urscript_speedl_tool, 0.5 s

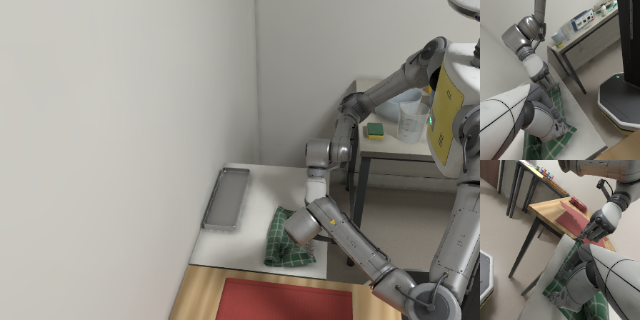R 206 1032 1061, -1 100 0, -20 0 -98, 15, tips 15 29 135, 16 73 135, 7 47 80, -11 43 71. L 159 997 891, 4 100 -1, -20 0 -98, 0, tips 17 -43 135, 18 -56 136, 7 -49 67, -11 -47 60. Base. Camera 1828, -3 59 81, 100 5 0

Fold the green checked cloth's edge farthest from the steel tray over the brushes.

speedl(in_tool([0.000, 0.006, 0.000, -0.01, 0.00, 0.00]), a=5) # right
rq_move(247) # right
set_thumb([0.002, 0.013, 0.000]) # right
set_index([0.001, -0.014, 0.001]) # right
set_middle([0.000, 0.000, 0.000]) # right
set_ring([0.000, 0.000, 0.000]) # right
speedl(in_tool([0.000, 0.000, 0.000, 0.00, 0.00, 0.00]), a=5) # left
rq_move(255) # left
set_thumb([0.000, 0.000, 0.000]) # left
set_index([0.000, 0.000, 0.000]) # left
set_middle([0.000, 0.000, 0.000]) # left
set_ring([0.000, 0.000, 0.000]) # left
set_base([0.000, 0.000, 0.000])
